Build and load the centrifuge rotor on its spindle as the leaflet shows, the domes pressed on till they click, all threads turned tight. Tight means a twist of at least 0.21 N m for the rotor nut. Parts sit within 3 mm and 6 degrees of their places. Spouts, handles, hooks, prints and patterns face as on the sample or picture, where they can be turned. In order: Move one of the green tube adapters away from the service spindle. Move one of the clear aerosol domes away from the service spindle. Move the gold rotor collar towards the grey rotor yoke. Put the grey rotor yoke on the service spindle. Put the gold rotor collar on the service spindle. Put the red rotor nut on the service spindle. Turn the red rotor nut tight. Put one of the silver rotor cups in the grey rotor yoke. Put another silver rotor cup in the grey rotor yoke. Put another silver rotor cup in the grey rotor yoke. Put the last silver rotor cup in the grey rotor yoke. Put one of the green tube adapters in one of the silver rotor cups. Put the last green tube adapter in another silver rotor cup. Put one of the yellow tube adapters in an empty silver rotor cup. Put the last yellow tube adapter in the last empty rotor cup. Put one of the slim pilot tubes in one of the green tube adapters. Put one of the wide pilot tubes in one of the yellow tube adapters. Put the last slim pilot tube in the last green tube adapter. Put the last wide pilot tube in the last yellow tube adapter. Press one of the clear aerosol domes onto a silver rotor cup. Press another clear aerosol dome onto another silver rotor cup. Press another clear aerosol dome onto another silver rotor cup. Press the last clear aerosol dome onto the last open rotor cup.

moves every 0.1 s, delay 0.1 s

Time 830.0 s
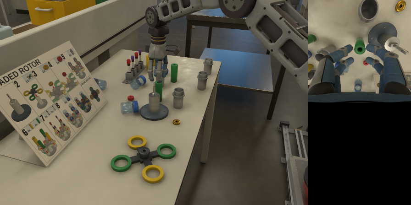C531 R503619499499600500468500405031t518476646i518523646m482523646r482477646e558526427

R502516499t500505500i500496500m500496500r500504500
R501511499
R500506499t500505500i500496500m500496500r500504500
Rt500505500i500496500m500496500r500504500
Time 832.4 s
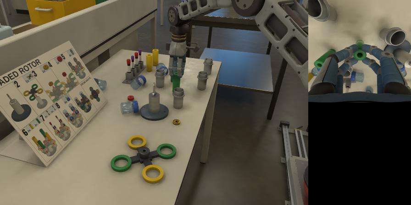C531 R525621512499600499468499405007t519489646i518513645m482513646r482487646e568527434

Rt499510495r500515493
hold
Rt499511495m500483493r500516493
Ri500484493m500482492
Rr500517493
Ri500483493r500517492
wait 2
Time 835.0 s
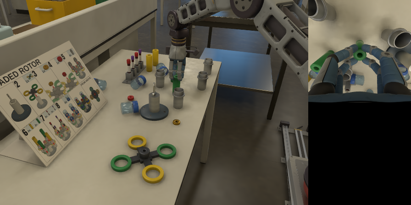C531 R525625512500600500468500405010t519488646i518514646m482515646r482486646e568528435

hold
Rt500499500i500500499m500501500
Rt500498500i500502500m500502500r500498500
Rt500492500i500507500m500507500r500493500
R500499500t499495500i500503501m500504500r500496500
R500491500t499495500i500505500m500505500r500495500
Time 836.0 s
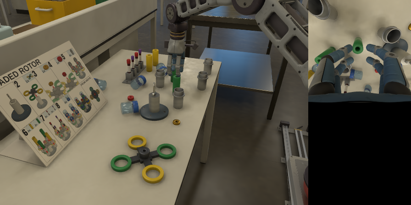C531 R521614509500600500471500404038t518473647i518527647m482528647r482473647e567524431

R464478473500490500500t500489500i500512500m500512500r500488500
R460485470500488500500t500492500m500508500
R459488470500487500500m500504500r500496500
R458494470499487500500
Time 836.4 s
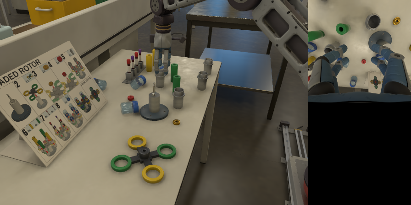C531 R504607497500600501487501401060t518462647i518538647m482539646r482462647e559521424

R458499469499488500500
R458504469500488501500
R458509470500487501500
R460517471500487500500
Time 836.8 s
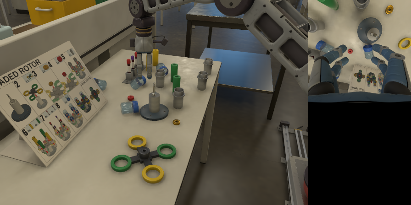C531 R485608484499600500506500400061t518461647i518539647m482539647r482461646e550524418

R464526474500488500500
R473532480500490501500
R482537486500493501500
R490531493
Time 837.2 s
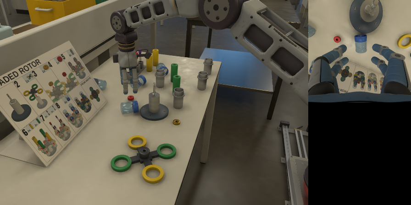C531 R473621475500600500521500402061t518461647i518539647m482539647r482461646e541531416

R496520498500499500500
R499509499
hold
R500500500
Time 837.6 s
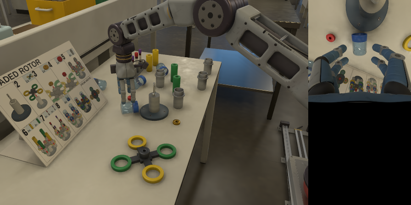C531 R471627474500600500522500403061t518461647i518539647m482539647r482461646e540534416

hold
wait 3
R500509500
R500519500
R500526500
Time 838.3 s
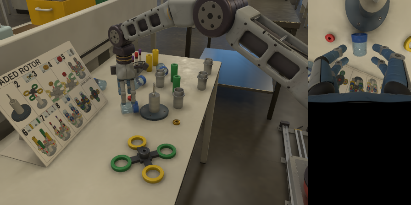C531 R471631474500600500522500402061t518461647i518539647m482539647r482461646e539535417

R500526500t500502500i500498500m500498500r500502500
R500522500t500505500i500495500m500495500r500505500
R500515500500500499500t500505500
R500507500t500505500i500495500m500495500r500505500
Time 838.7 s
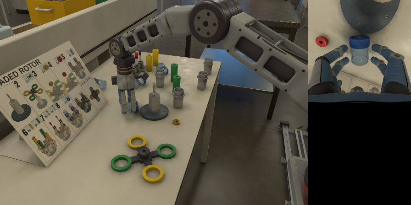C531 R471640474500600500522500402054t518465647i518535647m482536647r482465647e537540418

Rt500505500i500495500m500495500r500505500
Rt500505500i500495500m500495500r500505500
Rt500502500i500499500m500495500r500505500
Rt500504499i500494499m500495499r500505499
Rt500511497i500484496m500485496r500514496
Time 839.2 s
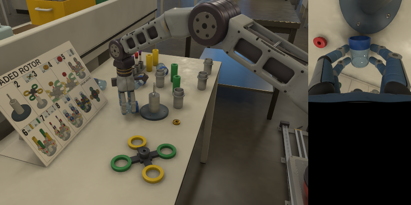C531 R471641474500600500522500402048t518469647i518533647m482532647r482469647e537541418

Rt500517495i500475493m500476493r500523493
Rt500518494i500473491m500474492r500525492
Ri500474492
Rt500517495
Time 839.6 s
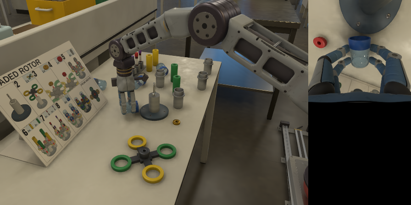C531 R471641474500600500522500402044t518471646i518531646m482531646r482471646e537541418

R500499500
R500493500
R500487497
R501486487500497501500
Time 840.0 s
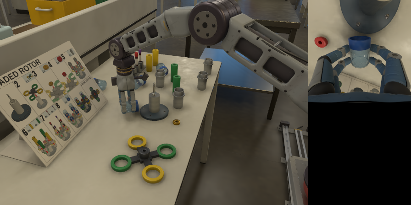C531 R471638474500600500522500402044t518471646i518531646m482531646r482471646e538539417

R502490476500493500500
R503493465500488500500
R503497457500484500500
R503499455500482500500
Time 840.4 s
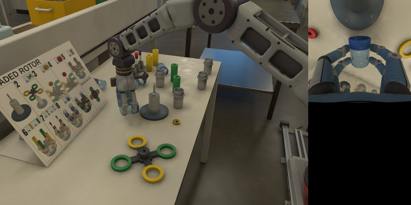C531 R472635460500600501538501408044t518471646i518531646m482531646r482471646e539527409

R503503458499483500500
R503505469499489500500
R501507480500495500500
R500505491
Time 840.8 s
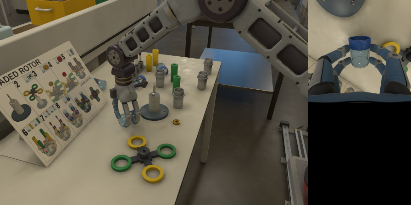C531 R473637446500600500554501416044t518471646i518531646m482531646r482471646e539521402

hold
R500500500499500500500
hold
hold
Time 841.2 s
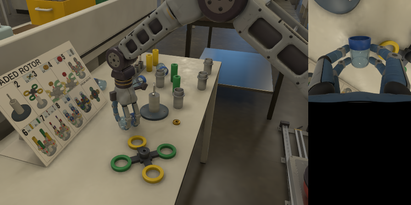C531 R473637445500600500554500416044t518471646i518531646m482531646r482471646e539521402

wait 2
R500501500
R500503500
R500505501
R500506501
R500506500
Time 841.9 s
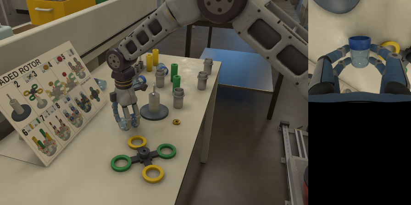C531 R473639445500600500554500416044t518471646i518531646m482531646r482471646e538522403

R500505500501500500500
R500505500
R500506500
R500506500
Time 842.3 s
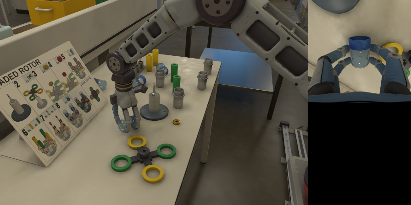C531 R473641445500600501554501416044t518471646i518531646m482531646r482471646e538523403

R500500500
hold
hold
R500500500
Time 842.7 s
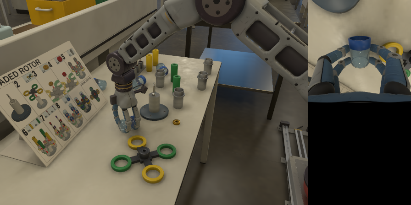C531 R473641445500600501554501416044t518471646i518531646m482531646r482471646e538523403

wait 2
R501501500t500509498i500485497m500486497r500513497
Rt500501500i500498500m500499500r500501500
R500501500t500499500i500501500m500501500r500499500
hold
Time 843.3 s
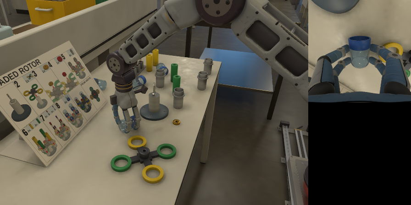C531 R473641445500600501554501416045t518470646i518531647m482531646r482470646e538523403

Rt500499500i500501500
Rm500501500r500499500
Rt500496500i500504500m500504500r500496500
Rt500493500i500507500m500508500r500492500
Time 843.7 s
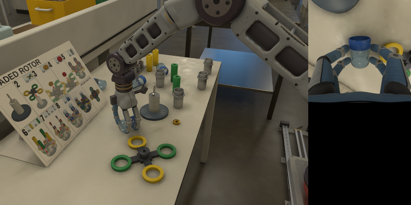C531 R473641445500600500554501416049t518468646i518533647m482533646r482468646e538523403

R500499500i500505500m500506500
R500493500t500496500m500503500
R500486500
R500479500
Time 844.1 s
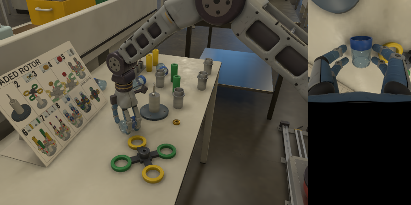C531 R473640445500600500554500416061t518462646i518539647m482539646r482461646e538523403

R500476500r500500501
R500479500
R500484500
R500491500
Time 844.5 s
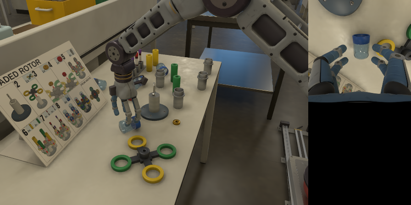C531 R473630445500600501554501416061t518461646i518539647m482539646r482461647e541517401

hold
hold
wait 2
Rt500495501i500505501m500504501r500496501
Rt500484503i500515502m500515502r500485502
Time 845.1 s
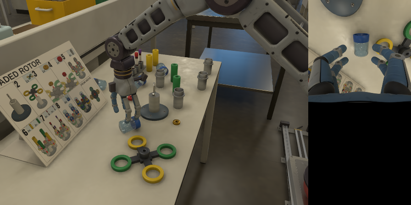C531 R473629445500600500554501416061t518461646i518539647m482539646r482461647e541517401

Rt500474502i500527501m500526502r500474501
Rt500476500i500529499m500529499r500471499
Rt500481497r500480497
Rr500490498
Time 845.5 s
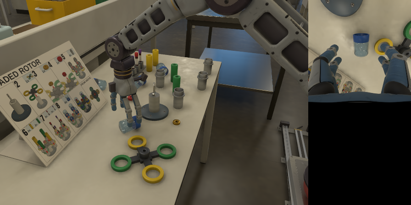C531 R473629445500600500554501416119t518433649i518569648m482568648r482432648e541517401

Ri500503499
hold
R501500500t500504500i500499500m500499500r500501500
R504499499t500511500i500495500m500496500r500505500
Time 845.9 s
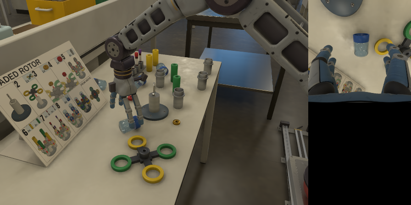C531 R473629445500600500554501416126t518426646i518574647m482573647r482426647e541517401

R509497498500501500500t500513500i500492500m500492500r500508500
R516497497500504500500t500510500i500491500m500491500r500510500
R522499496500508500500t500507500i500490499m500490499r500510499
R524501495500512500500t500505500i500490499m500490499r500510499
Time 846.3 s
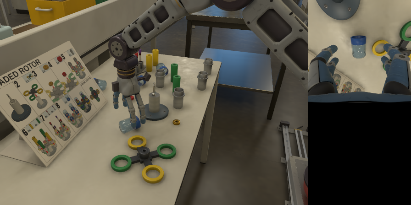C531 R478628444500600500550501414107t518440647i518564647m482563647r482436647e545512399

R525501496500515500500t500504500i500490500m500490500r500510500
R524502498500517500500t500504500i500490500m500490500r500510500
R524502499499517500500t500505500i500489500m500489500r500511500
R523503499499517499500t500506500i500489496m500489496r500511496
